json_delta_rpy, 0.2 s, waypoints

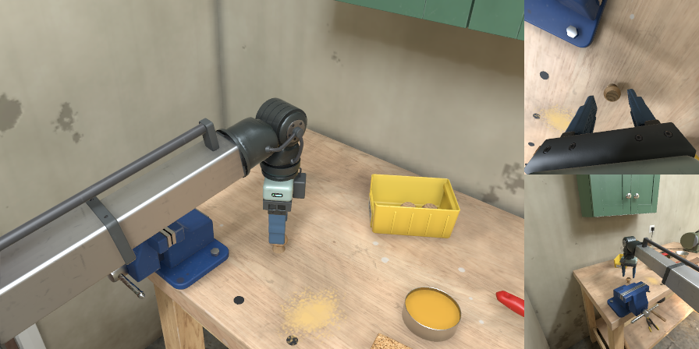R 166 823 940, 0 0 -100, -59 81 0, 56. Camera 606 306 1521, -56 60 -56, 73 68 0

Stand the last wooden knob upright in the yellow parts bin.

{"arm": {"position": {"x": -0.2, "y": 0.5, "z": -3.9}}}
